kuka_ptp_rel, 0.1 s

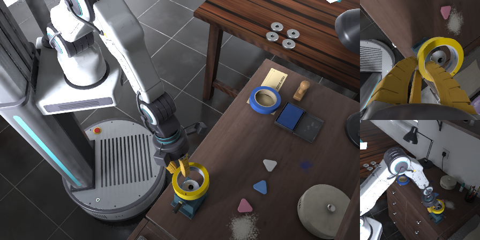R joints 56 36 114 12 96, 321 -384 126, 17 -25 -95, 45 -84 31, 17. Torso joints 541. Camera 274 -687 892, 8 52 -85, 99 -16 -1

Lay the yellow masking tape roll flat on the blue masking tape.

PTP_REL {A1 -1.40, A2 -1.93, A3 -0.44, A4 2.18, A5 0.29}
GRIP(2.4)
